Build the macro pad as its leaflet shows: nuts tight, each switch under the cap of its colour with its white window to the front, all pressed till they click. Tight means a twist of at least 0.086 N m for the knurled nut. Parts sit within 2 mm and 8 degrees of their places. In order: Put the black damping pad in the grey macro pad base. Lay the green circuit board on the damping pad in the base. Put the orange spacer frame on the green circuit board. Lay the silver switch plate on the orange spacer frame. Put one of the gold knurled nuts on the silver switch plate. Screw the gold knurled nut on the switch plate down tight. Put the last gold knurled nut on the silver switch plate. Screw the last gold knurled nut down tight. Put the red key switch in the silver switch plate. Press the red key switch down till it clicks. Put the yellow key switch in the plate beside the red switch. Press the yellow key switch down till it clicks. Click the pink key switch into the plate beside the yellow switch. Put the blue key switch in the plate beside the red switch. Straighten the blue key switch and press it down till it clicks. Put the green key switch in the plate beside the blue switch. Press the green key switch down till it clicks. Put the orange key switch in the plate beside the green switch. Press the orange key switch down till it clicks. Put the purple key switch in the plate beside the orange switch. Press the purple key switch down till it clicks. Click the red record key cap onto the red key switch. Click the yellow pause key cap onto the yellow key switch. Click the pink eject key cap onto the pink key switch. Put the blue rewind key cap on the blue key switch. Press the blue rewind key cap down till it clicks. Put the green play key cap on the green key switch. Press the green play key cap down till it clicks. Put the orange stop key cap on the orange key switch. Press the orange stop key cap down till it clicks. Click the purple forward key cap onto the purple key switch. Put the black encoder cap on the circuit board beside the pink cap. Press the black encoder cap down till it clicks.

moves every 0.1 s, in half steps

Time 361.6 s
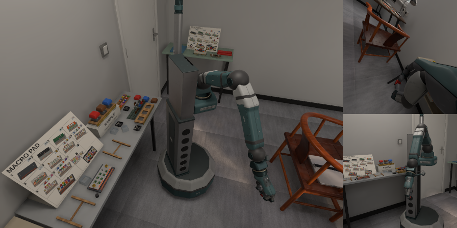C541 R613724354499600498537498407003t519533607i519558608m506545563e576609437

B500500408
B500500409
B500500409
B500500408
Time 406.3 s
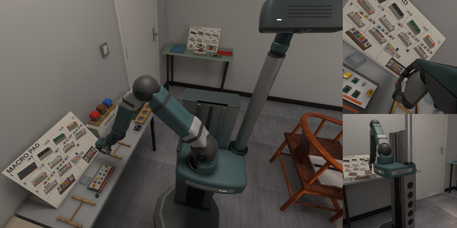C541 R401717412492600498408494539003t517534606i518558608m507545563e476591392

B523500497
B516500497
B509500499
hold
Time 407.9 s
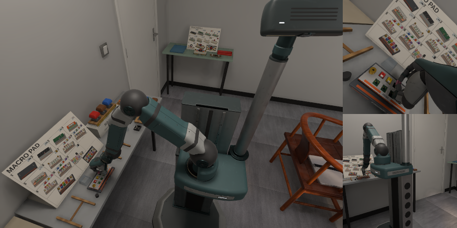C541 R399729389496600495404498528003t517534606i518558608m507545563e467598379

hold
hold
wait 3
R500506500
R500512500
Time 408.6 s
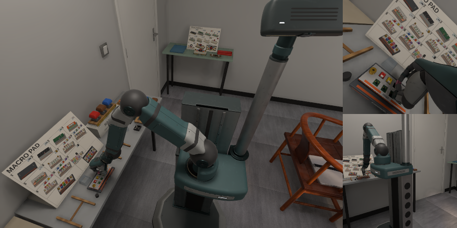C541 R399730389496600495404498528003t517534606i518558608m507545563e466598379

R500514500
R500510500
hold
hold
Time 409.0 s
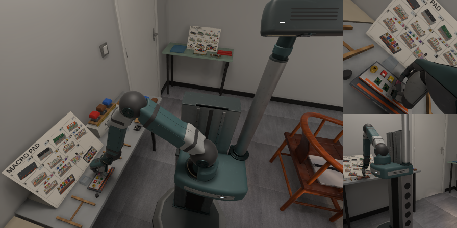C541 R399731389496600495404498528003t518534606i518558608m507545563e465600379

hold
hold
Rt502507495i501495498
Rt500503499i500498500
Rt500499500i500501500
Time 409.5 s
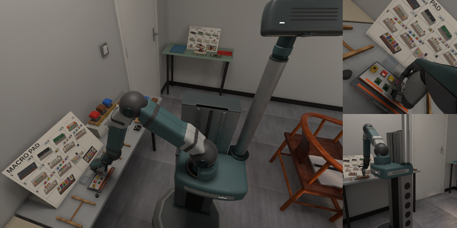C541 R399731389496600495404498528003t518534606i518558608m507545563e465600379

Rt500497500i500503500
Rt500497500
Rt500499500
R500498500
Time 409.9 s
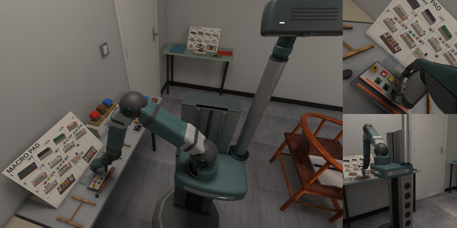C541 R399732388496600495404498528006t518531606i519560607m507545563e465600379

R506492499i499502501
R514486499500500503500
R518490497502500504500
R518502497502500504500
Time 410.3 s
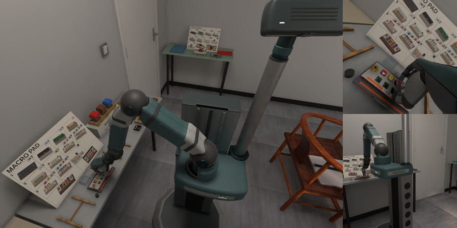C541 R401730388495600496404496528006t518532606i518561608m507545563e467598379

R511510496
R504510498
hold
hold
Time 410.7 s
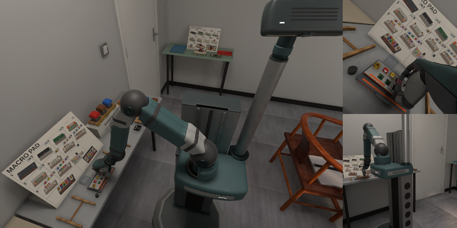C541 R402731388493600496404495528006t518532606i518562608m507545563e466598379

hold
R501494498t500501500i500499500m500498511
R500482500500500500500t500504499i500496499m500498509
R495478506502500501500i501496498m500499506
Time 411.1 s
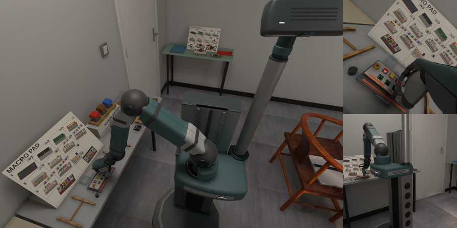C541 R402729388493600496404495528004t518533606i518561608m507543571e467597379

R491482511503498505500t500500501i500500501m500500502
R486490514505498507500t500499501i500502501m500500502
R486494514505498507500
Rm499500502
